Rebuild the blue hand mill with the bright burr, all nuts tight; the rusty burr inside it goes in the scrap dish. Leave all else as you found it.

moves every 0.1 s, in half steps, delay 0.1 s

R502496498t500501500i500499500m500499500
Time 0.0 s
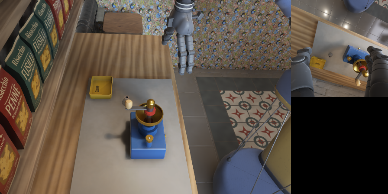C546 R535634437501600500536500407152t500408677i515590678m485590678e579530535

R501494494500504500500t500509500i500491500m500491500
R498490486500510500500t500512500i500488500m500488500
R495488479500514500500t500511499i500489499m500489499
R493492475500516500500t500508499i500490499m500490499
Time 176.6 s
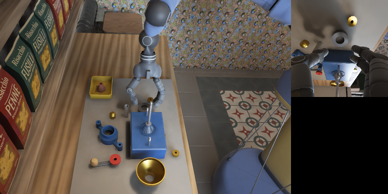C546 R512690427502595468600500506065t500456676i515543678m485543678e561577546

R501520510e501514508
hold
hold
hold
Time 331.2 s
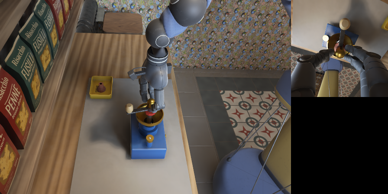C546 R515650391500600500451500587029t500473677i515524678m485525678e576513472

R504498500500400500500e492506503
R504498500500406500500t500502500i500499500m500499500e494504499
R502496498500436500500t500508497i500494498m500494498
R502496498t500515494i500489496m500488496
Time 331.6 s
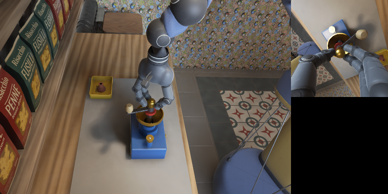C546 R515651391500600500411500545021t500477677i515521678m485521678e576513473

Rt500521491i500484494m500483494
Rt500521490i500485494m500484493
Rt500521491m500485494
Rt500519492i500486495m500486495
R502496498500518500500m500487495e475528521
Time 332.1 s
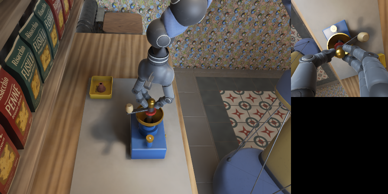C546 R515651391500600500409500540015t500480676i515518677m485517677e576512472

R502496496500558500500e448558546
R500496498498590500500t500517493i500487495
R500494498500604500500m500487495
R500494496500606500500t500517493i500488496m500488496
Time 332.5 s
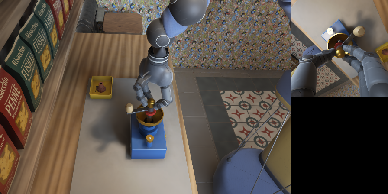C546 R515651391500600500428500570015t500480676i515518677m485517677e569520479

R500496496500606500500t500517493i500489496m500489496
R500496498500606500500t500515494m500490496
R500496498500606500500t500514494i500490496e476532511
R500496498500606500500t500514495i500490497m500491497
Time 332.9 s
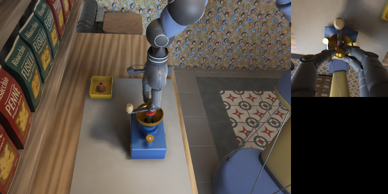C546 R514651390500600500496500600015t500480676i515518677m485517677e563527484

R500496500500606500500t500513495i500491497
R502496500500604500500i500490497e478534511
R502496500500604500500t500512495i500491497m500491497
R502496500500604500500m500492497
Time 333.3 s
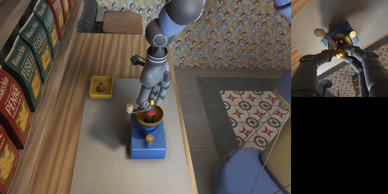C546 R514651391500600500573500569016t500480676i515518678m485518678e559535487

R502496500500604500500t500511496i500492497e483530508
R504496500500602500500
R504496500500602500500
R504496500500600500500e485528506
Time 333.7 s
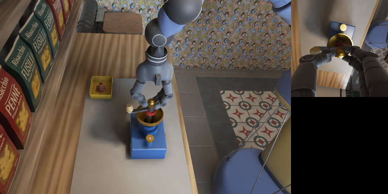C546 R514651391500600500599500510016t500479676i515518677m485518678e556539489

R504496500500600500500t500511496i500493498m500493498
R504496499500600500500
R504496500500600500500m500494498e485526504
R506496499500600500500t500510497
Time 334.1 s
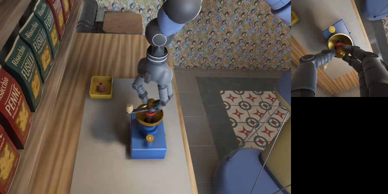C546 R514651391500600500581500441016t500479676i515518678m485518678e553545491

R506496499500600500500t500509497i500494498m500495498e488522503
R504496499500600498500t500508497i500495498
R506496499500598500500t500507497i500497499m500497499e490522503
R506496497500594500500t500506498m500497499e494516503
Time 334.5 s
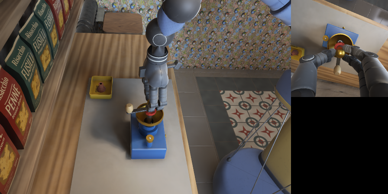C546 R514651392500600500522500402016t500479677i515518678m485518678e551549492

R506496497500592500500e504494499
R504496497500592500500t500508497i500495498m500496498e502494496
R504496497500592500500
R504496497498594500500e490520503
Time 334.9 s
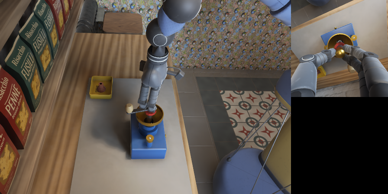C546 R514651392500600500449500414017t500479677i515518678m485518678e551550492

R504496497498596500500m500495499
R504496497500572500500t500504499i500498500m500498500e496510500
Rt500499500i500501500m500501500e503494494
R502496496500478500500t500498500i500502500m500502500
